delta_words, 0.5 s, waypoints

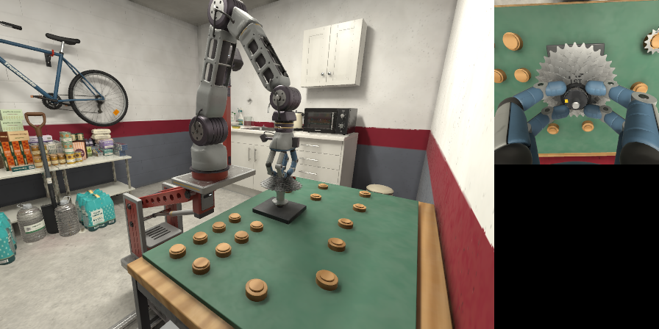R 120 218 718, 0 100 0, 61 0 79, 23, tips 19 -20 130, 18 19 130, -18 17 130, -18 -18 130. Camera 359, 0 24 97, 100 -1 0

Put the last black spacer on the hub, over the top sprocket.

R down 1 open 4t500498500i500503500m500502500r500497500
